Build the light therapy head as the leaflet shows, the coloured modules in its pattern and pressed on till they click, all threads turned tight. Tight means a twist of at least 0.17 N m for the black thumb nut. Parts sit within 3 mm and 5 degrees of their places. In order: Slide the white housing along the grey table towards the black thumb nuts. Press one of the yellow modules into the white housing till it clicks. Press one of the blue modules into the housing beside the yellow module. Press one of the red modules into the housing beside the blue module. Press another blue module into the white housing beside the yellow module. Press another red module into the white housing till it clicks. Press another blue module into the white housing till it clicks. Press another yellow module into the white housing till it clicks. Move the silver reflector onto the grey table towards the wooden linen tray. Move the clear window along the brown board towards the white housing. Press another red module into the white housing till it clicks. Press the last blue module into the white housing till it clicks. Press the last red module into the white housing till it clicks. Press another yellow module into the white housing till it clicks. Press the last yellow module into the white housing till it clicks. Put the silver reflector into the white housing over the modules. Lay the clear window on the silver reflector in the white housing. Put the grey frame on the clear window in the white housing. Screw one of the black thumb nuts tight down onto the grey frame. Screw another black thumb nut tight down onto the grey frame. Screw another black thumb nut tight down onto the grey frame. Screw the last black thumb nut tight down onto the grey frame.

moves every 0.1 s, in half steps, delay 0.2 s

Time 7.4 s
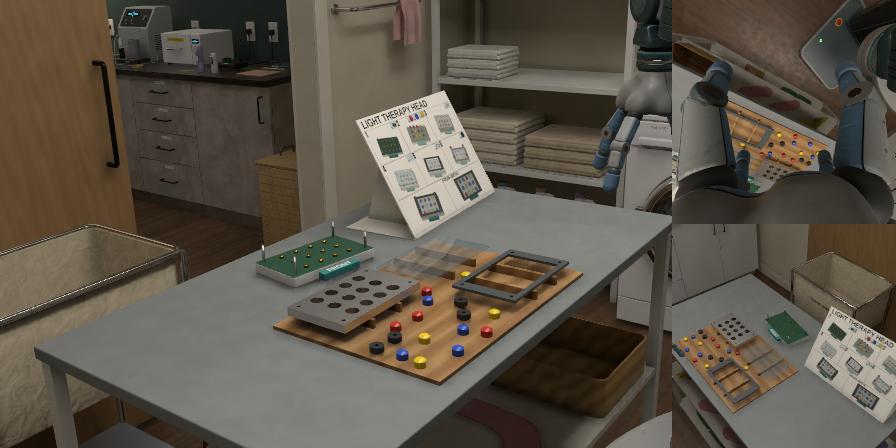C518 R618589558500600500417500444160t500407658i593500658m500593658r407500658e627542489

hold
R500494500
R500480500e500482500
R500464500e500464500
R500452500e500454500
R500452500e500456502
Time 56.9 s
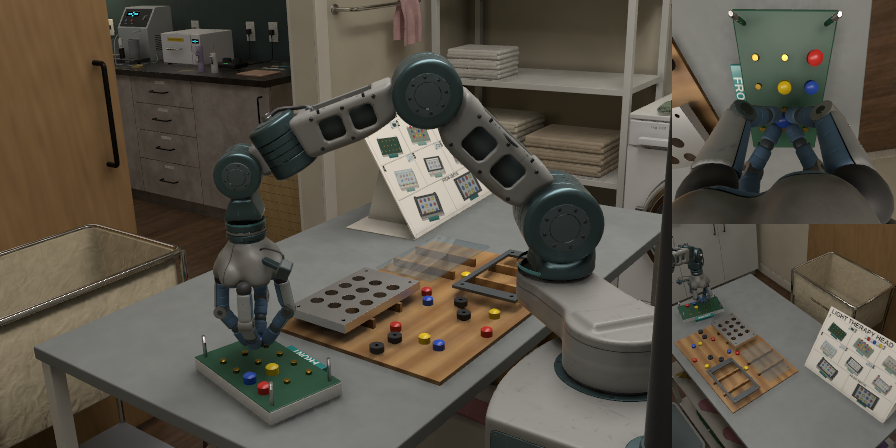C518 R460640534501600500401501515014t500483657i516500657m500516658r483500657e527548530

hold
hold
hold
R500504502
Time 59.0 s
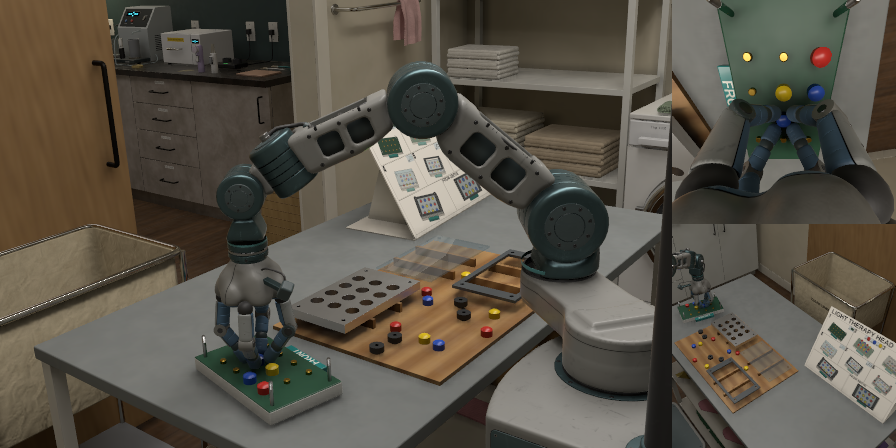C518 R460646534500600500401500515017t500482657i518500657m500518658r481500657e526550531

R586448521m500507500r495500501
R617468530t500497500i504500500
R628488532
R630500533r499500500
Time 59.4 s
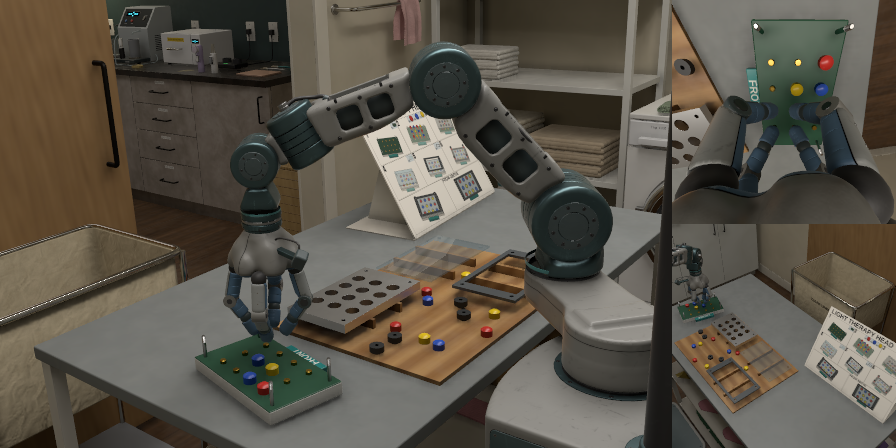C518 R469635536499600500401499515030t500475658i524500658m500525658r476500657e536543531

R633502531r499500500
R633500531
R630500533
R630500533
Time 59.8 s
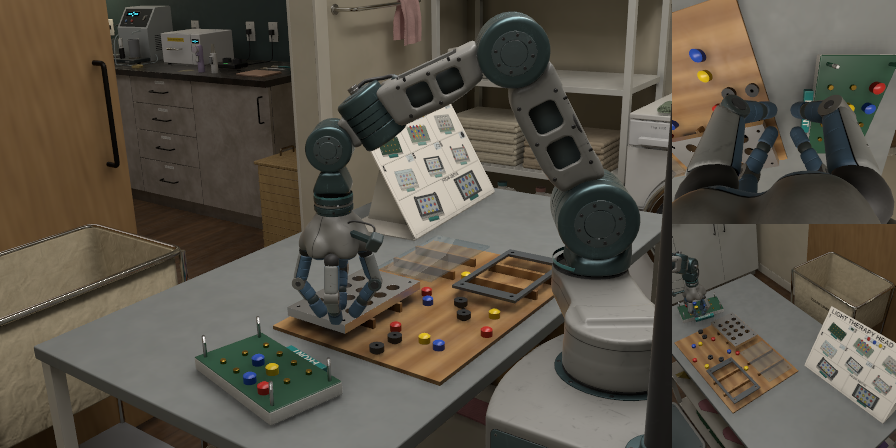C518 R496633543499600500401499515033t500474657i525500657m500526658r475500657e560535533

R632500533
R633500531
R629502530
R615504528
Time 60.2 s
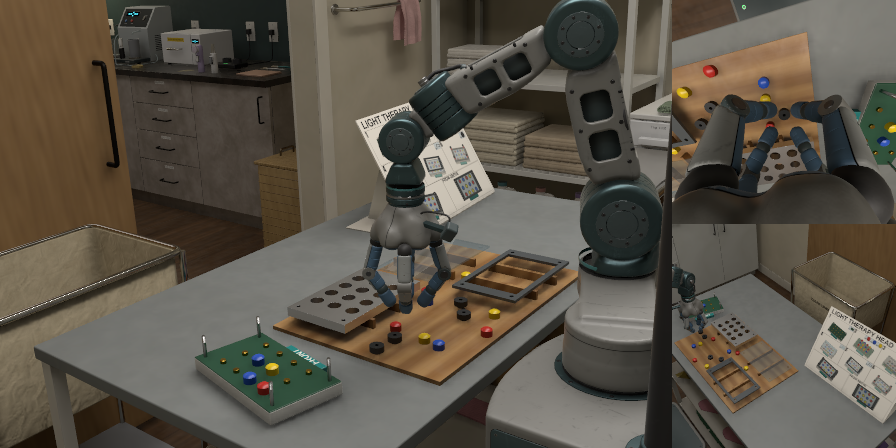C518 R524633550499600500401499515033t500474657i525500657m500526658r474500657e583530531

R595508525
R568516518
R543520511
R519514505
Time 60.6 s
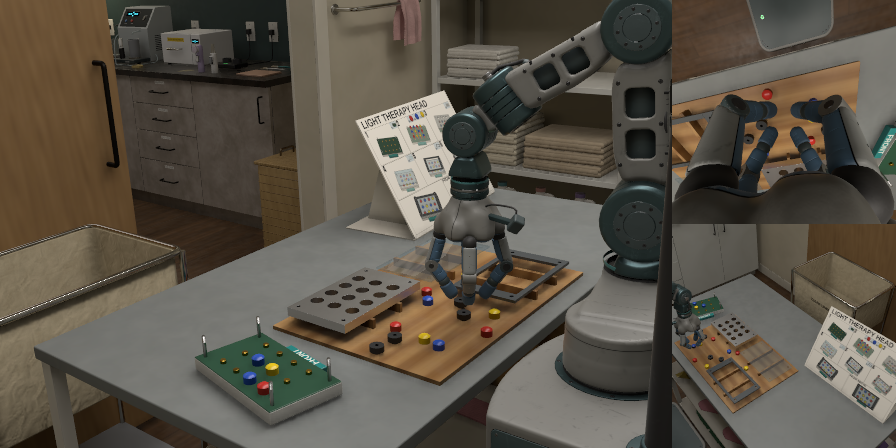C518 R548634556499600500401499515033t500474657i525500657m500526658r474500657e600529525

R506506501
hold
hold
hold
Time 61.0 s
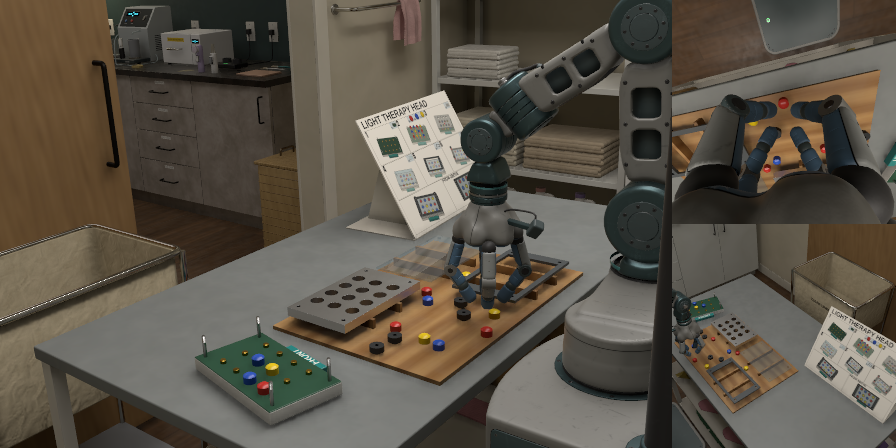C518 R554637557500600500401500515033t500474657i525500657m500526658r474500657e602529525

hold
R500528500
R502556500e468510523
R502564500
R502552500
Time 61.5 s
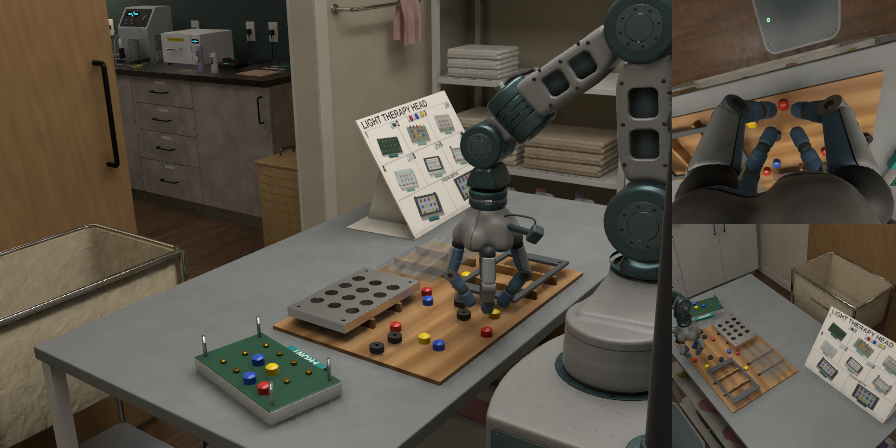C518 R554641557500600500401500515033t500474657i526500657m500526658r474500657e601529526

R500536500
R498524500t500504500i495500500m500495500r505500500
R500512500
Rt500504500m500495500r505500500
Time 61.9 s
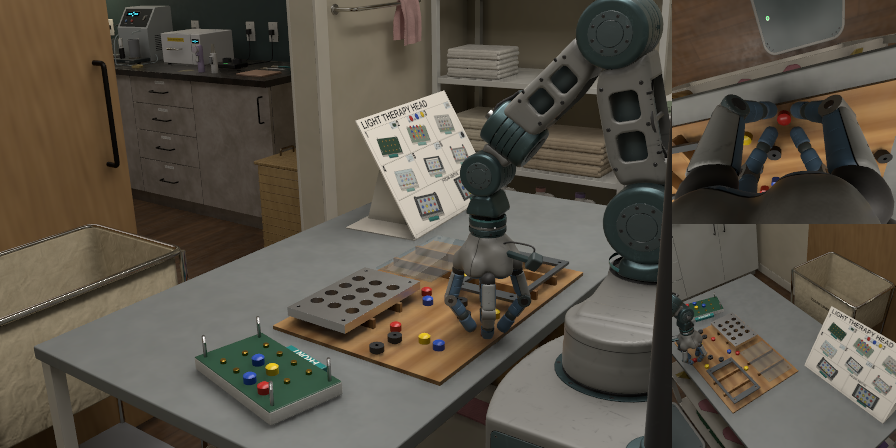C518 R554651557500600500401500515033t500474657i525500657m500526658r474500657e593531531

Rt500505500i495500500m500495500r505500500
Ri495500500m500495500r505500500
Rt500505500i495500500m500495500r505500500
Rt500505500i499500500m500494500r501500500
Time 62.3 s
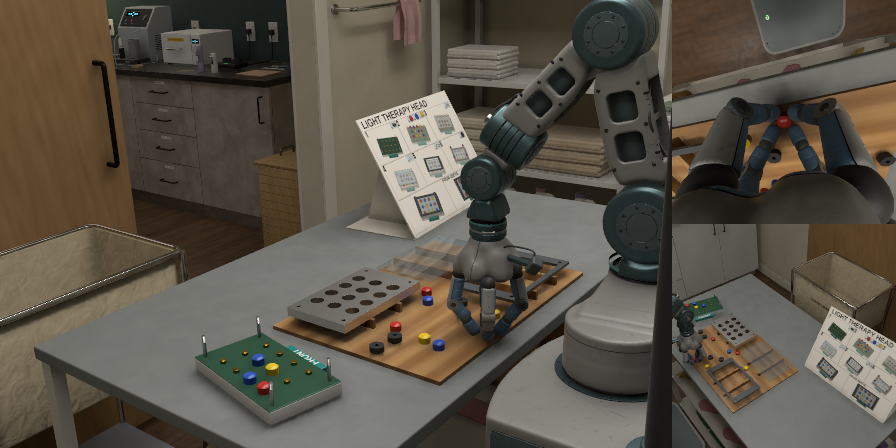C518 R554652557500600500401500515020t500480657i519500657m500520658r481500657e592531531

Rt500503498i495500497m500494497r505500497
Rt500508495i486500492m500486492r514500492
Rt500513492i478500488m500478487r522500488
R500494500t500514493i478500488m500478487r522500488
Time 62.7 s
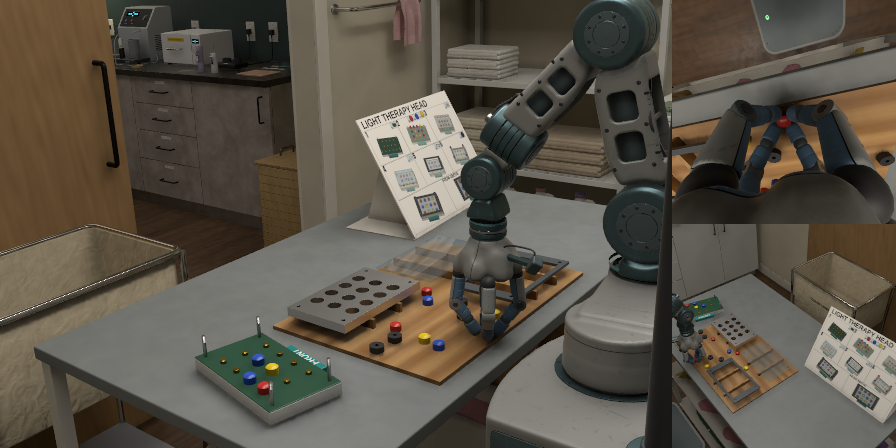C518 R554652557500600500401500515016t500482657i518500657m500517658r482500657e592531531

R498470500t500513493m500478487
R489442496
R454430486
R413432475
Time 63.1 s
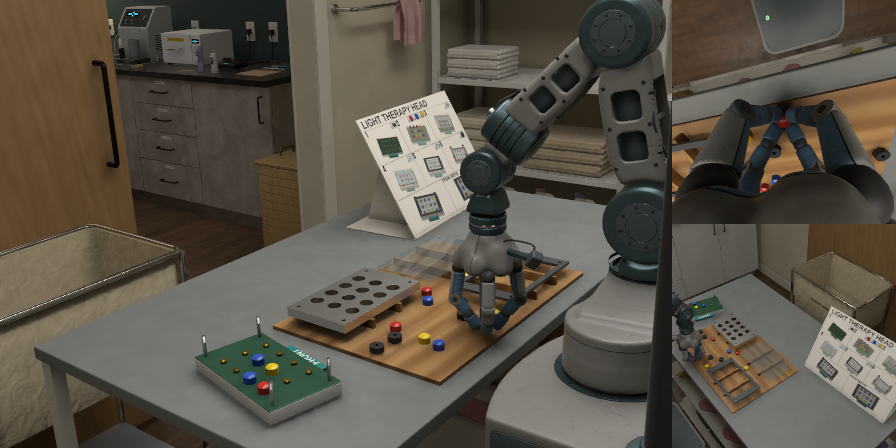C518 R554648557500600500401500515014t500483656i516500657m500516657r484500657e594530530

R382450467
R370468463
R368484463
R366494463
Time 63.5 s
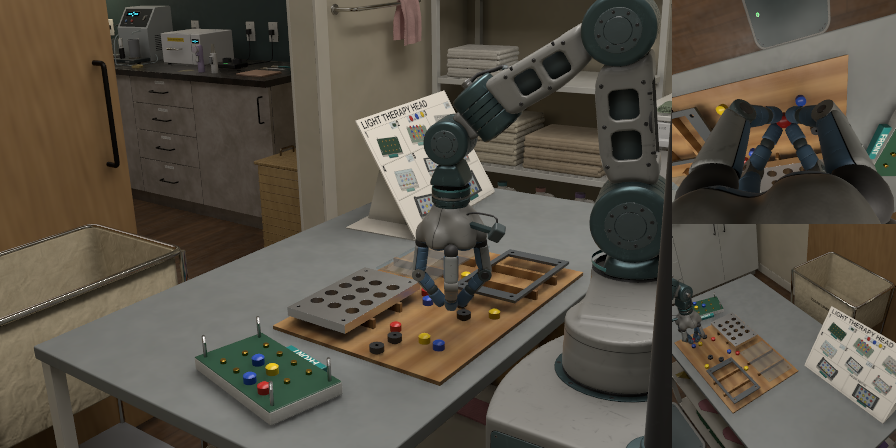C518 R535635552500600500401500515014t500484656i516500657m500516657r484500657e593529528

R367498461
R369500461
R369500461
R368500463
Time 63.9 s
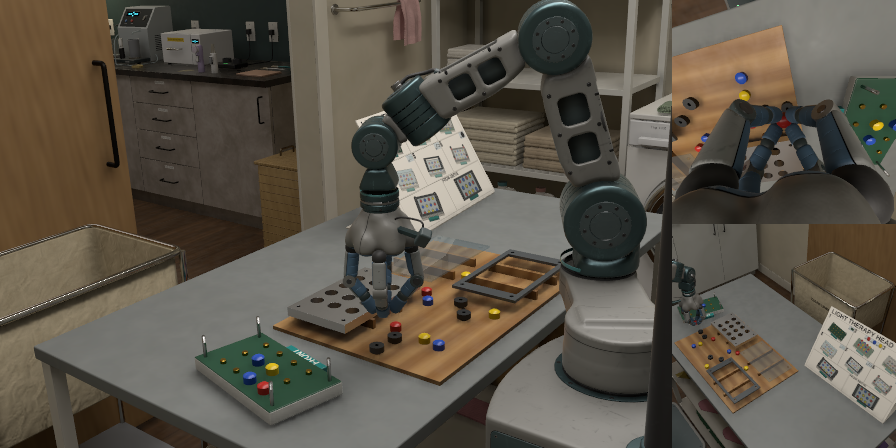C518 R507634544501600500401501515014t500484656i516500657m500516657r484500657e571532532

R368500463e401554495
R368500463
R373502462
R370506463
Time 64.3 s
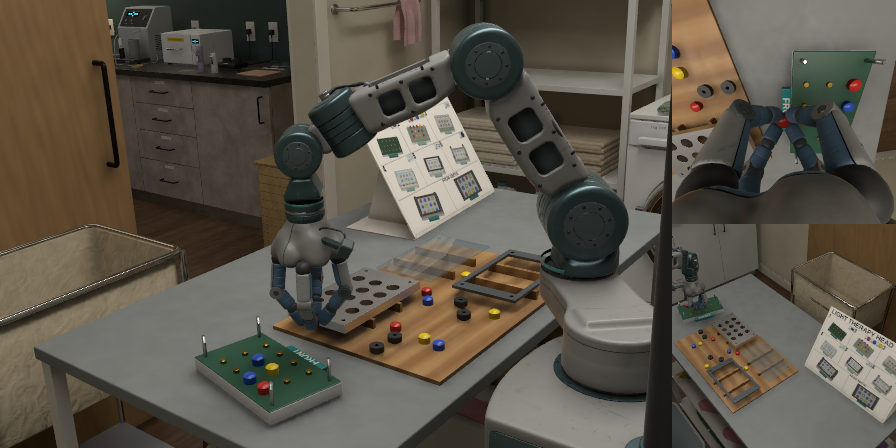C518 R479634536501600500401501515014t500484656i516500657m500516657r484500657e548539532

R394522469
R426536479
R461546489
R486544498
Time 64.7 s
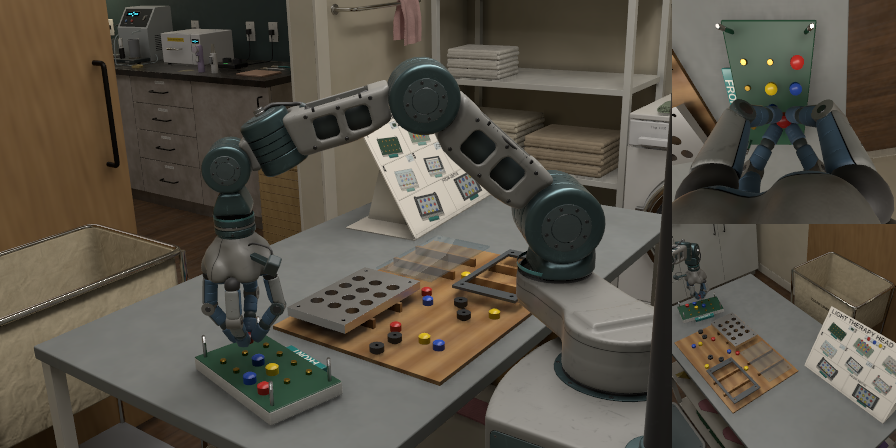C518 R455636529501600500401501515014t500484656i516500657m500516657r484500657e526549528

R500526502
R502508500
hold
hold
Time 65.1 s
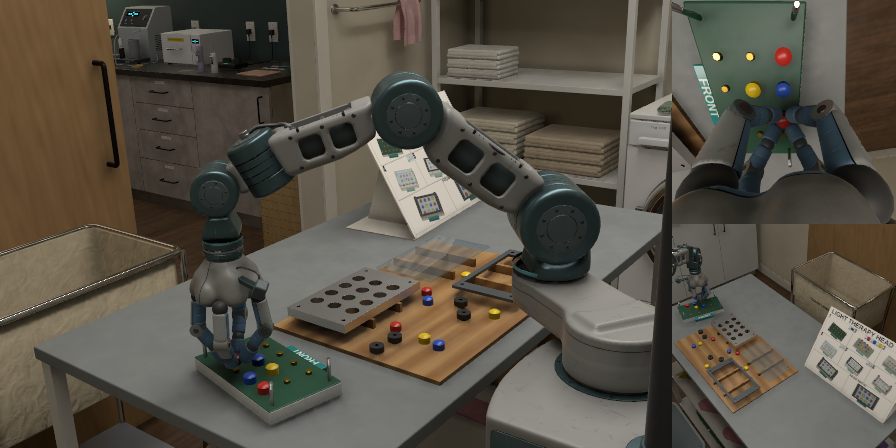C518 R452644528500600500401500515014t500484656i516500657m500516657r484500657e520553528

R502500502
hold
hold
R500502500
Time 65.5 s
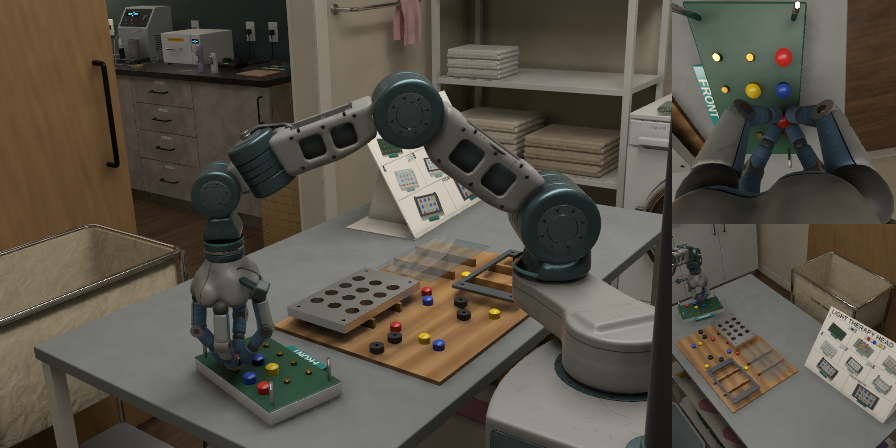C518 R452644528500600500401500515014t500484656i516500657m500516657r484500657e520553527

hold
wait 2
R500504502
R502510502t500512494m500477486
R502512502
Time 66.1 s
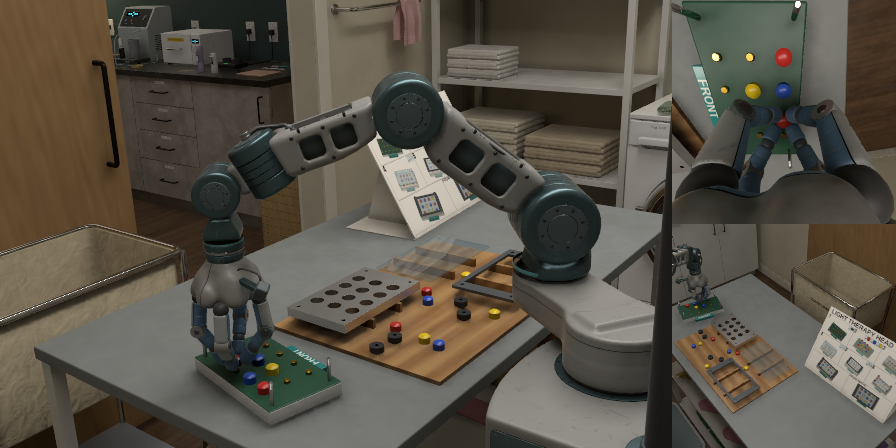C518 R452644528500600500401500515014t500484656i516500657m500516657r484500657e520553528

R500512500
R500514500
R500518500
R502522500
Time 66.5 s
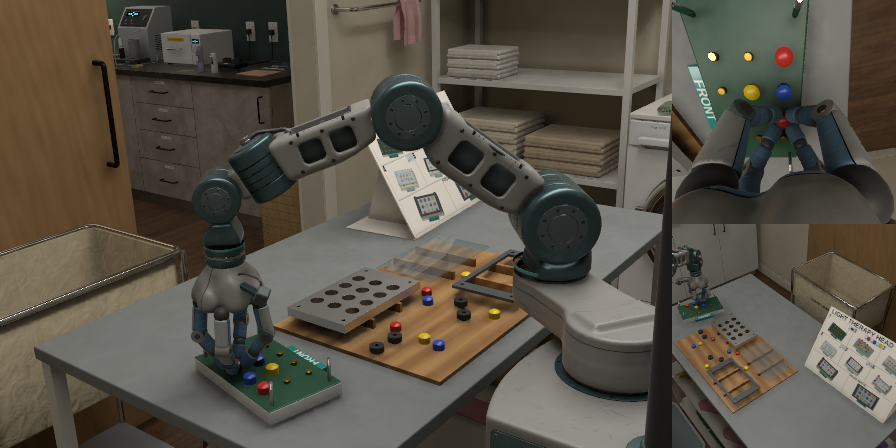C518 R452646528500600500401500515014t500483656i516500657m500516657r484500657e519554528

R502526500
R502524500
Rt500513493i479500488m500479488r521500488
hold
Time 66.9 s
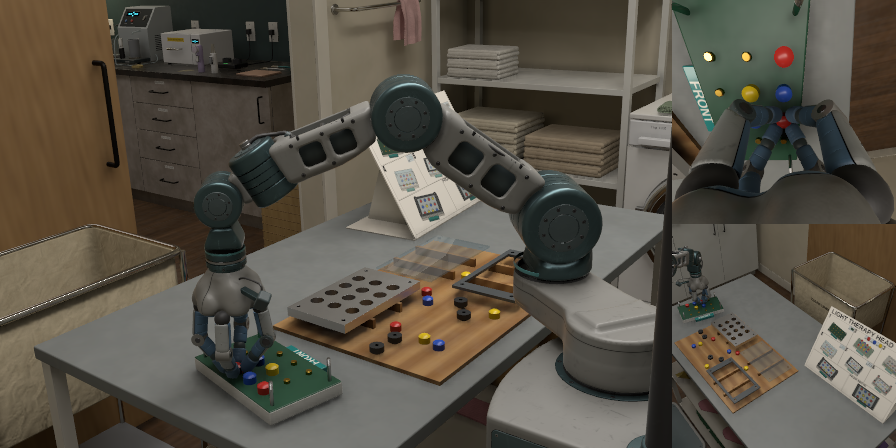C518 R452648528499600500401499515014t500483656i516500657m500516657r484500657e519555528

hold
R502510500t500507497i489500495m500489495r511500495
R502500500t500500501i500500501m500499500r500500501
R500496500t500498500i502500500m500502500r498500500
R500488500t500500499i500500499m500500499r500500499e506502501
R500464500t500498499i502500499m500501499r498500499
R508440503t500496500i504500500m500503500r496500500
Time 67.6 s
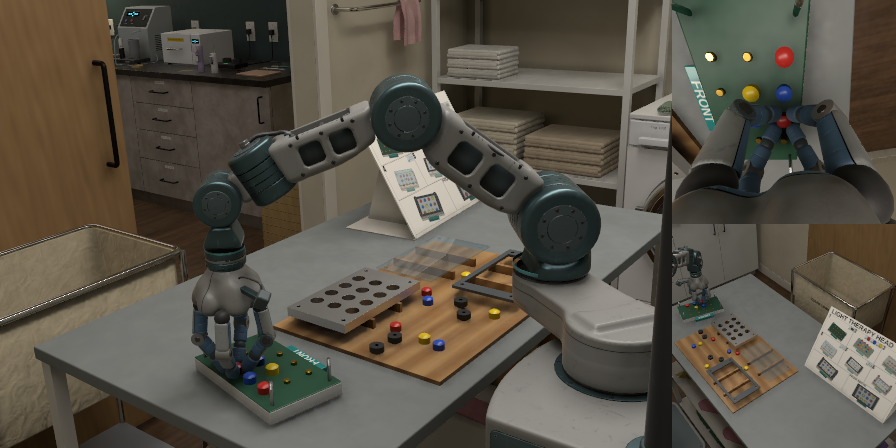C518 R452647528500600500401500515017t500482657i518500658m500518658r482500658e519554528

R543436509t500494500i507500500m500507500r493500500
R586448521t500495501m500507500
R617468528t500496501i504500500r496500500
R628488532
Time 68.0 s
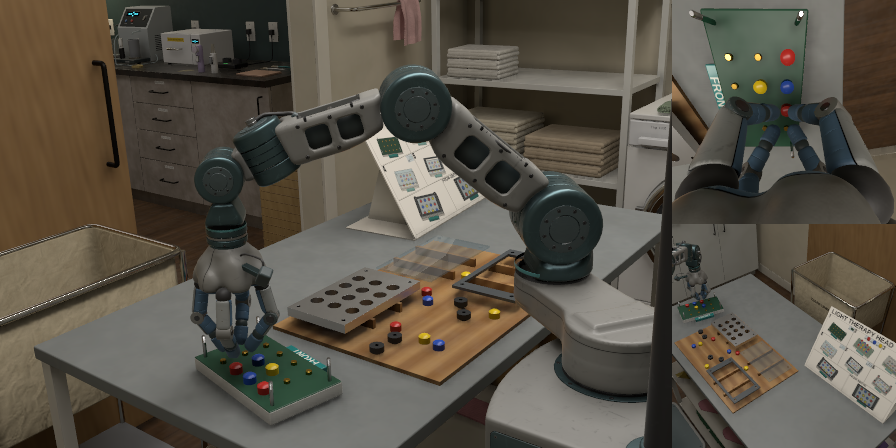C518 R455637529500600500401500515024t500478656i522500657m500521657r478500657e525550528

R633500531
R635500531
R635500531
R633500531
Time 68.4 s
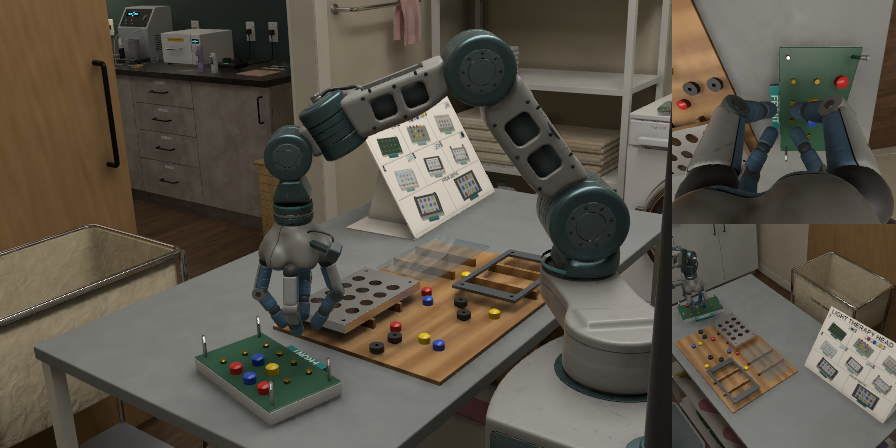C518 R481633536499600500401499515032t500474657i526500657m500526657r475500657e548540531

R632500533
R630500533
R617504528
R598510523
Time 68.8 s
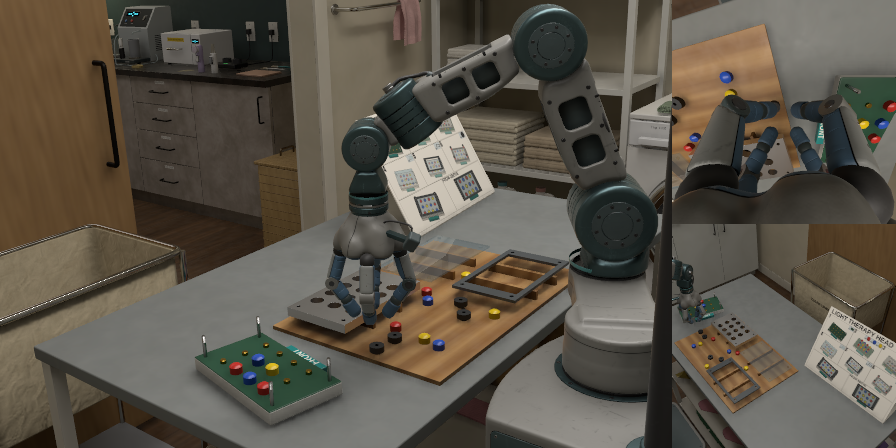C518 R509633542499600500401499515033t500474657i526500657m500526657r474500657e572533531

R568516516
R545520510
R521514506
hold
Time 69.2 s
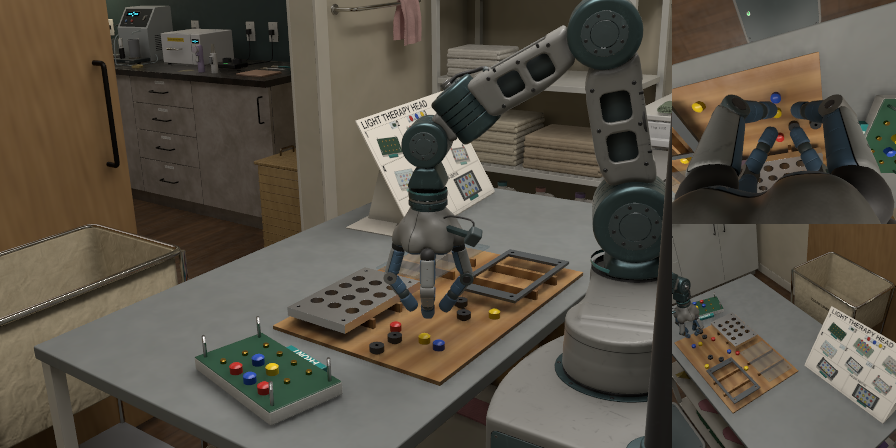C518 R530635547499600500401499515033t500474657i526500657m500526657r474500657e588530529

hold
R498500500
hold
hold
hold
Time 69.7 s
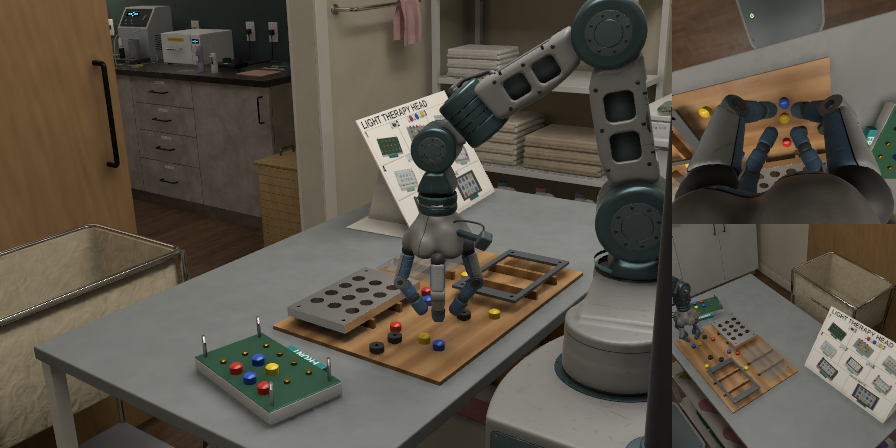C518 R533637548500600500401500515033t500474657i526500657m500526657r474500657e589530529

R498500500
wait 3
R502530500
R502558500
R500564500e462516510
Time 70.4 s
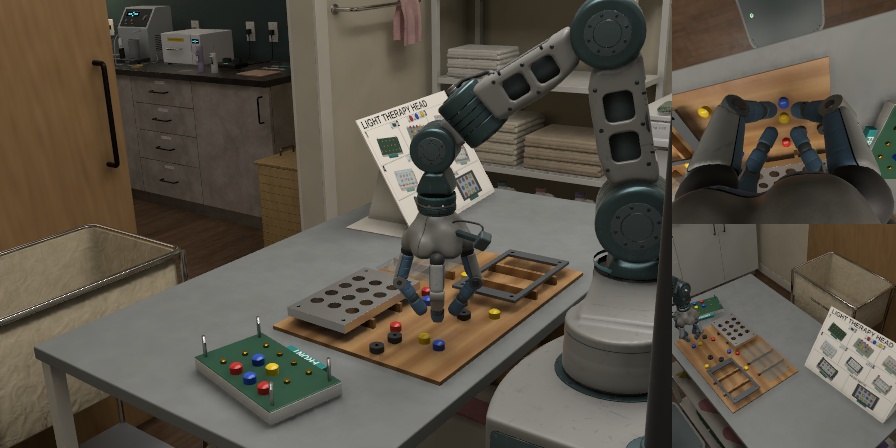C518 R533637548500600500401500515033t500474657i526500657m500526657r474500657e588530529

R500552498
R503536496
R500524500t500505500i496500500m500496500r504500500
hold
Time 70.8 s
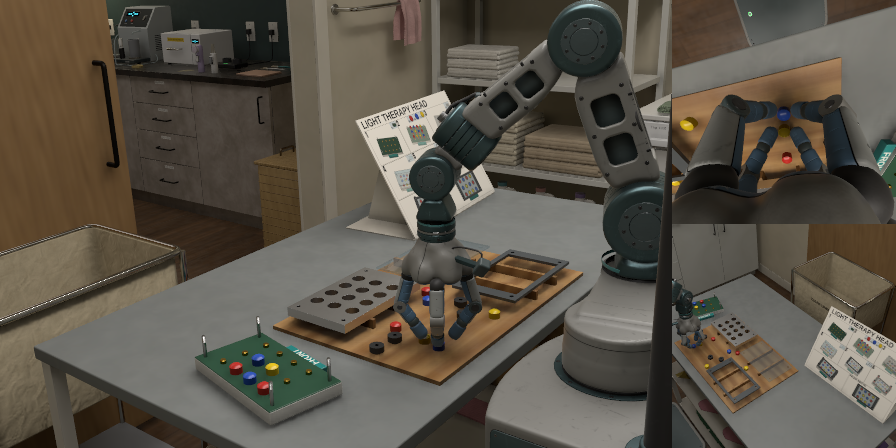C518 R533649548500600500401500515033t500474657i526500657m500526657r474500657e581533531

R502502500t500505500m500496500
Rt500505500i496500500m500496500r504500500
Rt500505500i496500500m500496500r504500500
Rt500505500i496500500m500496500r504500500
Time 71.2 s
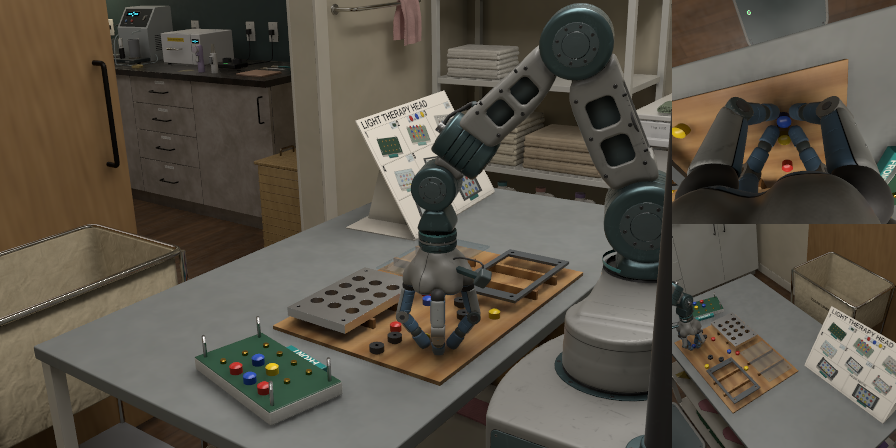C518 R533652548500600500401500515024t500479657i522500657m500522657r478500657e579534532

Rt500505500i496500500m500496500r504500500
Rt500500499i496500500m500501500r504500500
Rt500503498i497500499m500496498r503500499
Rt500509495i489500494m500487493r511500494
Rt500514493i481500489m500479489r519500489
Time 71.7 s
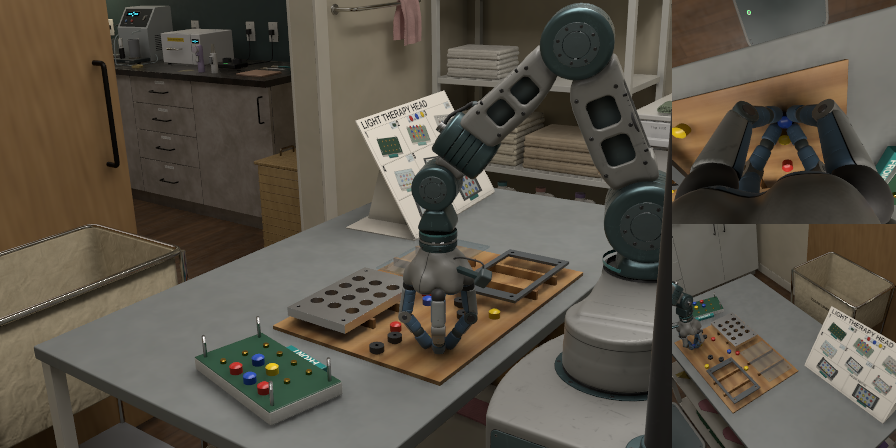C518 R533652548500600500401500515017t500484658i518500658m500520658r482500658e579534532

Rt500515492i479500487m500477487r521500487
R500496500m500478488r520500488
R498472500i480500488
R490446500
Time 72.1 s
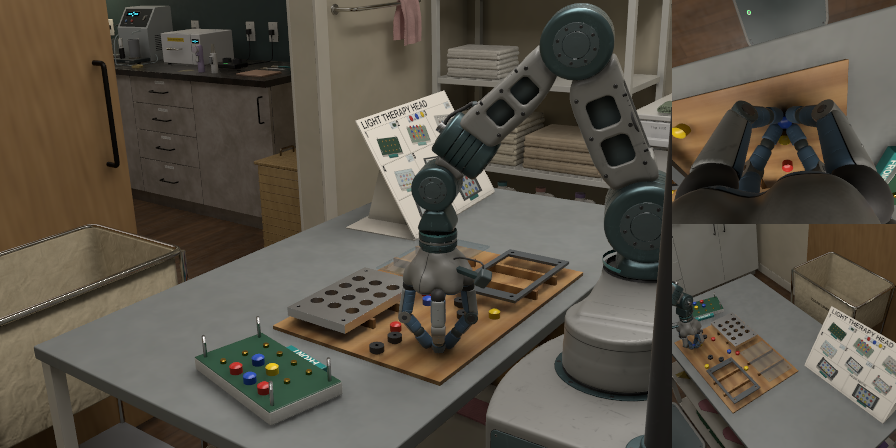C518 R533652548500600500401500515014t500485657i517500657m500518657r484500657e579534532

R457432501
R419434500
R390450501
R378466501
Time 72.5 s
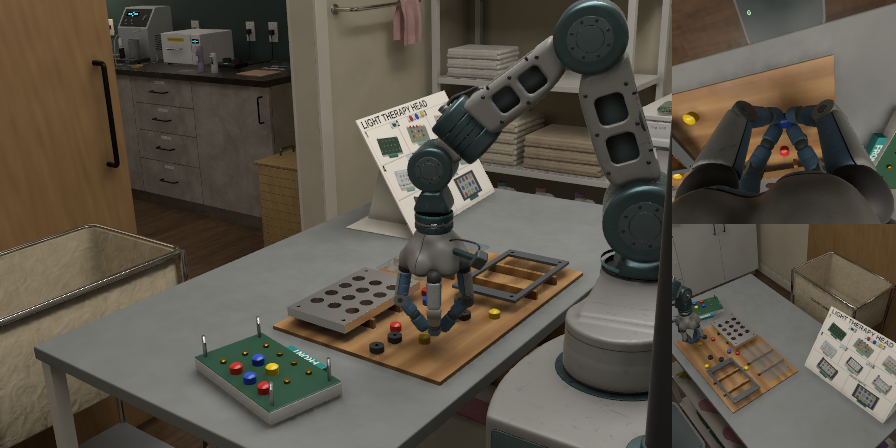C518 R529642548499600500401499515014t500485657i516500656m500518657r484500656e583532530

R374482501
R372492500
R372498500
R372500500e395542510
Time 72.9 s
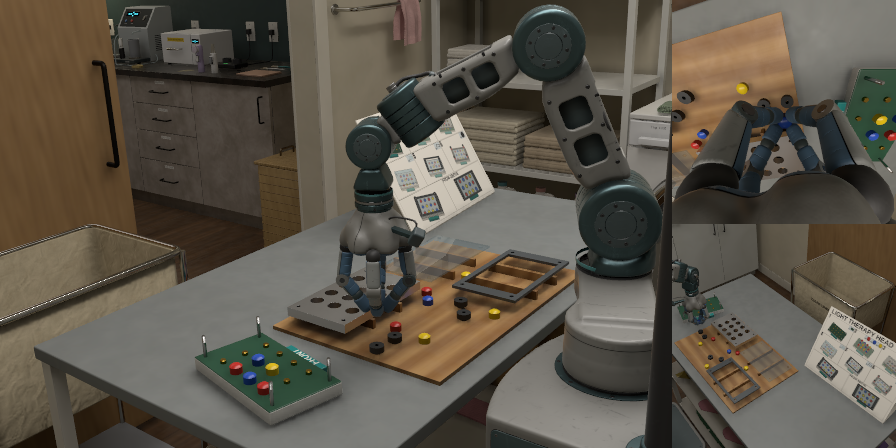C518 R505634548500600500401500515014t500485657i516500656m500518657r484500656e567534534

R372502500
R378506501
R399522499
R429540500
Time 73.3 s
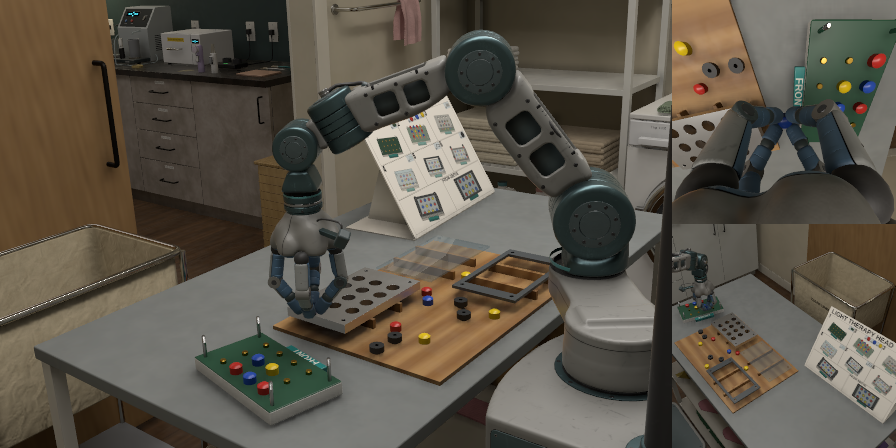C518 R478634548501600499401501515014t500485657i516500656m500518657r484500656e544543536

R465546500
R489542502
R500526500
hold
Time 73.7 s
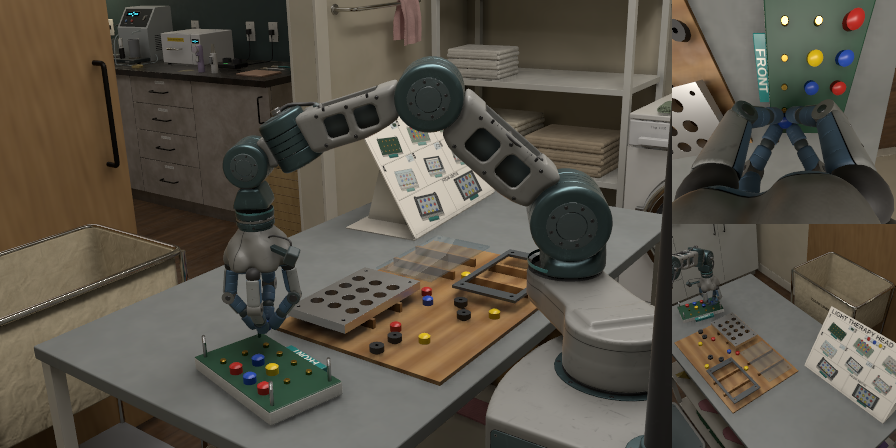C518 R462641548501600499401501515014t500485657i516500656m500518657r484500656e529550537

hold
hold
R502504502
R502510502
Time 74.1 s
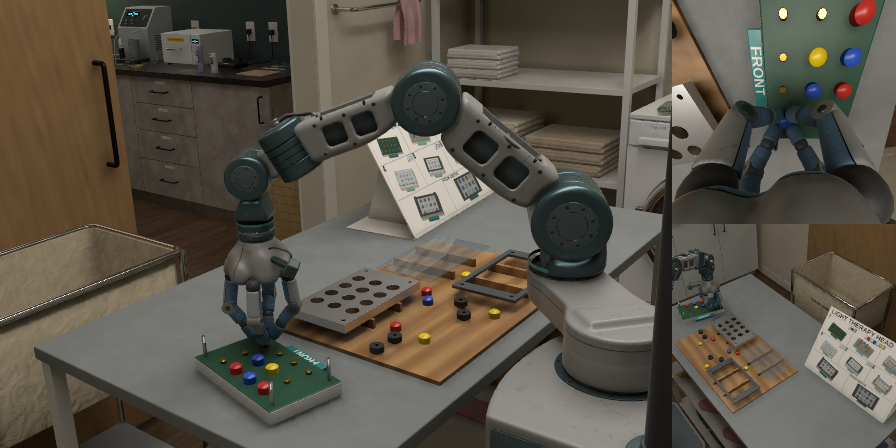C518 R462644548500600500401500515014t500485657i516500656m500518657r484500656e528551537

R502512502
R500512500
R500514500
R500518500
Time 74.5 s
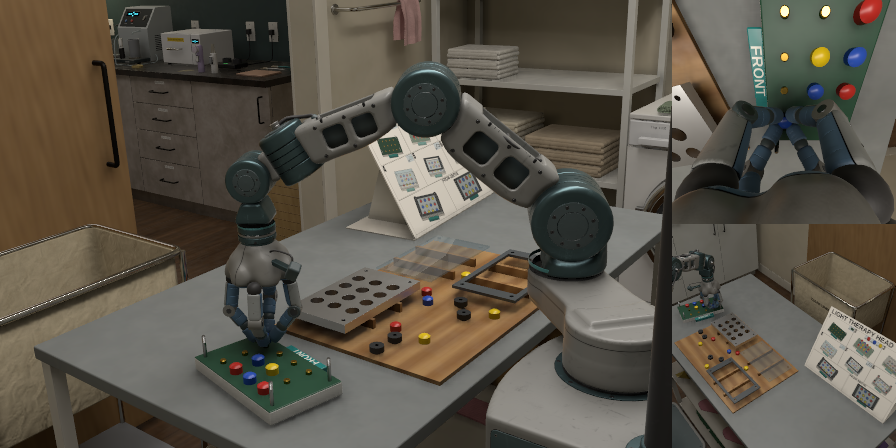C518 R463646548500600500401500515014t500485657i516500656m500518657r484500656e528552537

R500522500
R500526500t500513494
R500524500
R498520500t500514492
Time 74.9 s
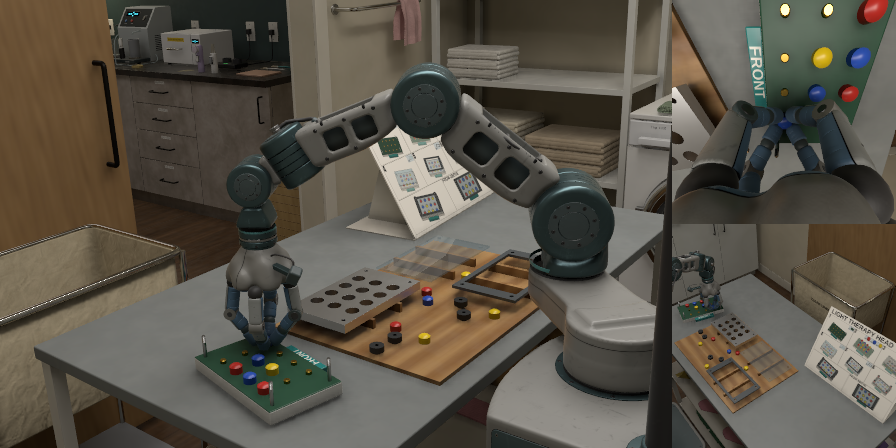C518 R463647548499600500401499515014t500485656i516500656m500518657r484500656e528552537

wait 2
R498510500t500508497i490500495m500489495r510500495
R500500500t500500501i500500501m500501500r500500501
R500494500t500498500i502500500m500502500r498500500
R498488500t500500499i500500499m500501500r500500499
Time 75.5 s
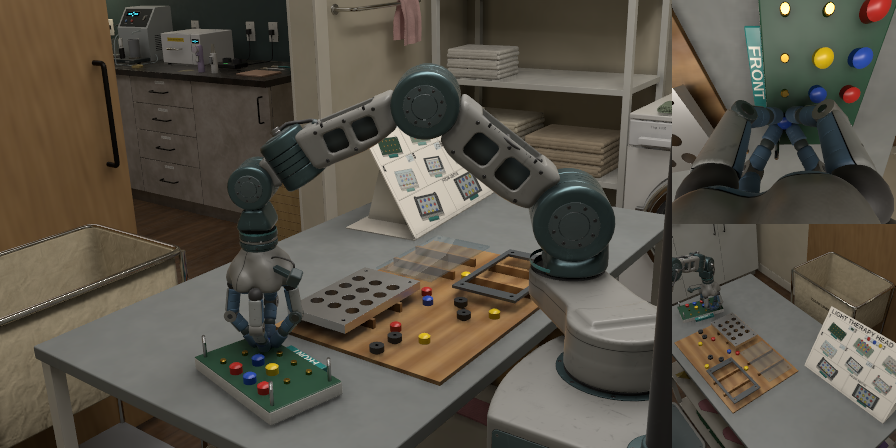C518 R463648548499600500401499515014t500485656i517500656m500518657r484500656e527553537

R498466500t500498499i502500499m500502499r498500499
R506442501500502500500t500495500i504500500m500504500r496500500
R542436505500512500500t500492501i506500501m500505501r493500501e549468500
R582446508500524498500t500493501i505500501m500504501e581460500
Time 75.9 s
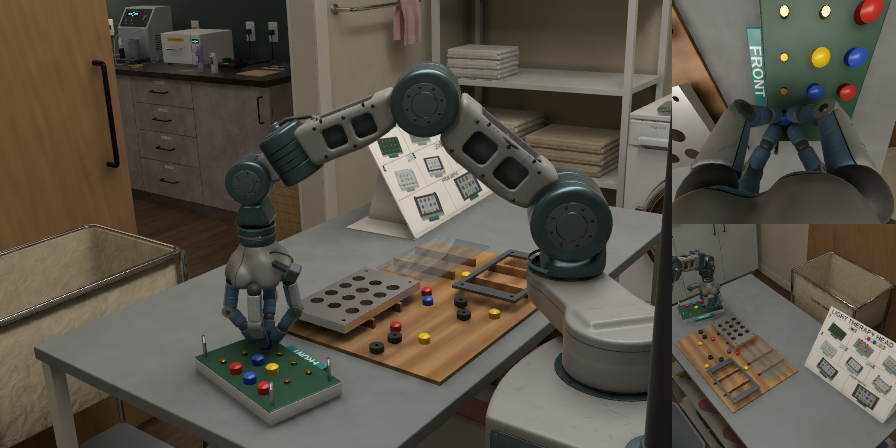C518 R462644548500600500401500515018t500483656i518500656m500520657r482500656e528551537

R614468512500532500500i504500501r496500501
R626488512500532500500
R630498510498532498500m500501500
R630500510498532498500
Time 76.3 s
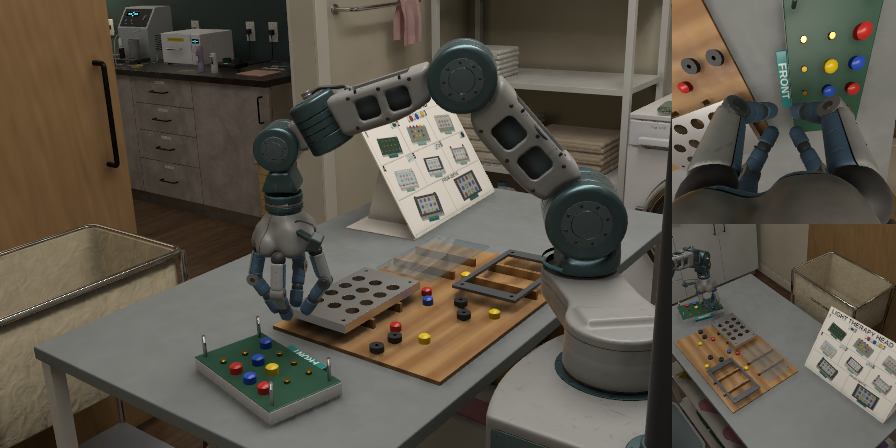C518 R477633550499600500404499529031t500475657i524500657m500525657r476500657e544543536

R630500510498532498500i501500500
R630502512498532498500
R616504510498530498500
R596508509500528500500
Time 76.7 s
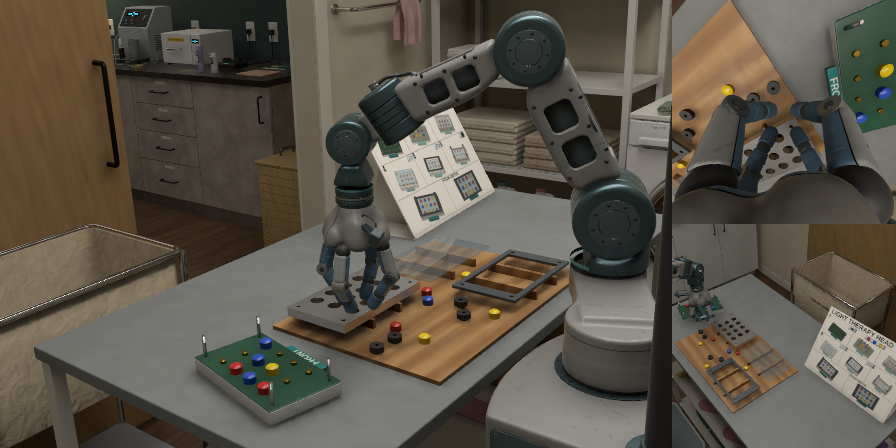C518 R504633552499600500414499551032t500474657i525500658m500526657r475500657e567535535

R568516506500518500500
R544520504498508498500
R520516501
hold
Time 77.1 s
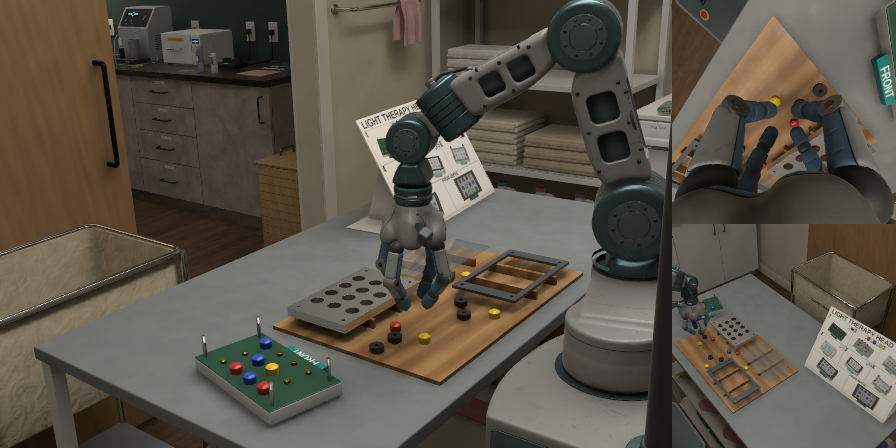C518 R525635554499600500425499566032t500474657i526500657m500526657r475500658e583531532

hold
hold
R500528500
R500556500
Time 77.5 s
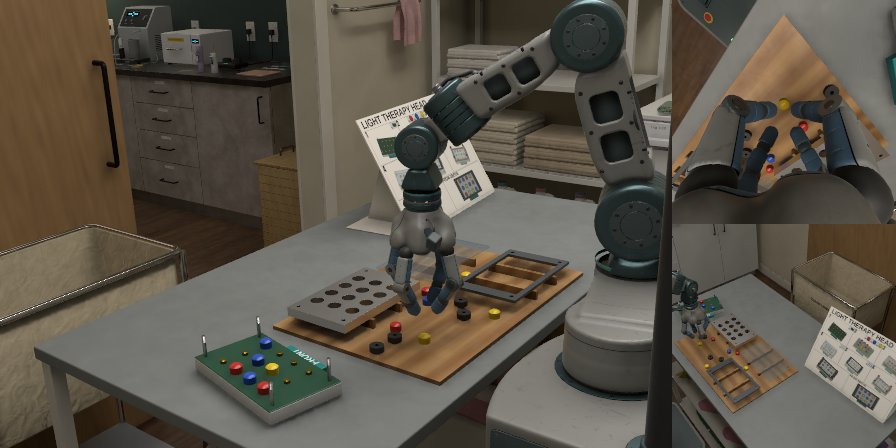C518 R528637554500600500425500566032t500474657i526500657m500526657r475500658e583531532

R500564500
R500552500e474518510
R502536500
R500522500t500505500i495500500m500495500r505500500
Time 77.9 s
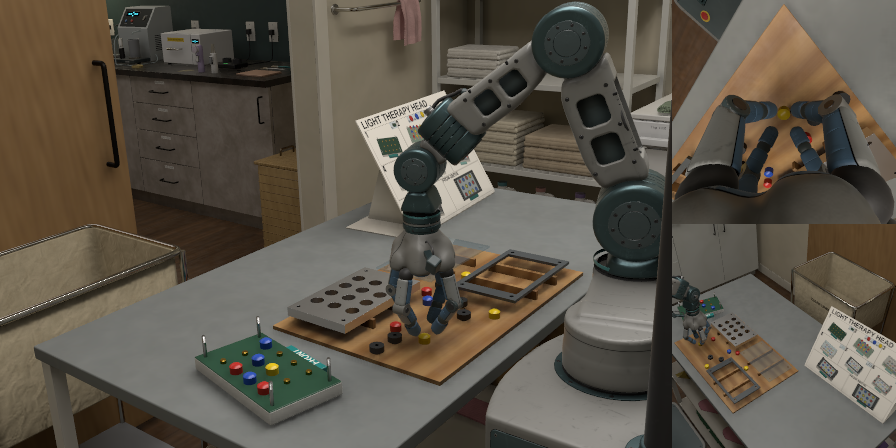C518 R528648554500600499425501566032t500474657i526500657m500526657r475500658e578533534

R500512500
Rt500505500i495500500m500495500r505500500
Rt500505500i495500500m500495500r505500500
Rt500505500i495500500m500495500r505500500
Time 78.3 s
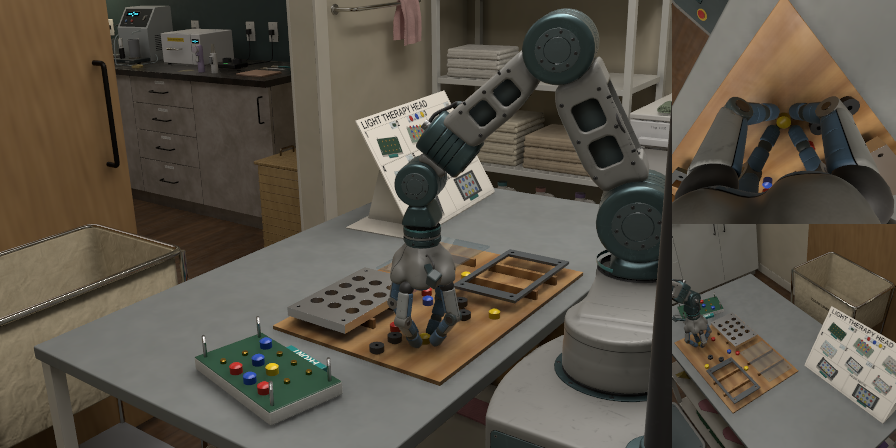C518 R528652554500600500425500566024t500479658i522500658m500522657r479500658e575536535

Rt500505500i495500500m500495500r505500500
Rt500500499i497500500m500500499r501500500
Rt500506497i491500496m500491496r509500496
Rt500511494i483500491m500482491r517500491
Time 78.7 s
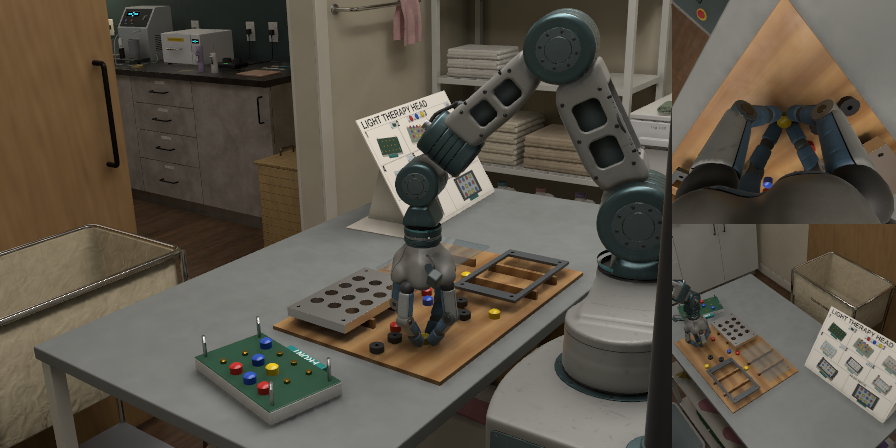C518 R528652554500600500425500566017t500483658i518500658m500519658r482500658e575536535

Rt500515492i478500486m500477487r523500486
R500494500500498500500
R498472502500492500500
R490446498500486500500i479500488
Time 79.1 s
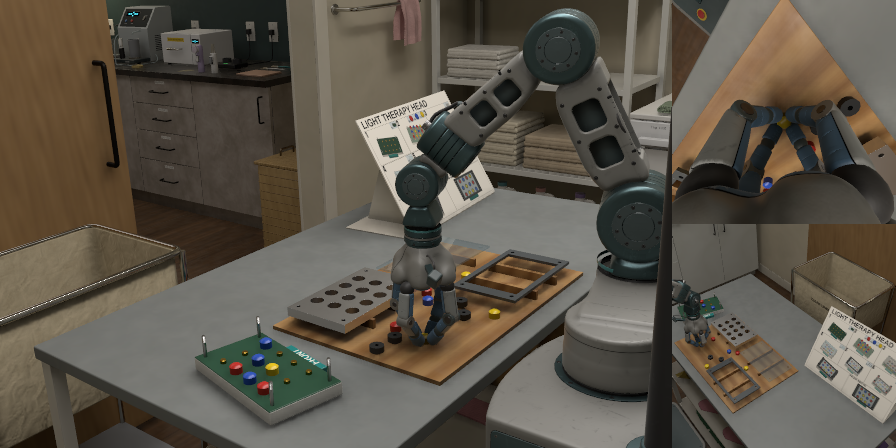C518 R528652554500600500425500566014t500484657i517500657m500517657r484500657e575536535

R459432491500482500500
R422434482500480500500
R392450477500480500500
R381468473500480498500
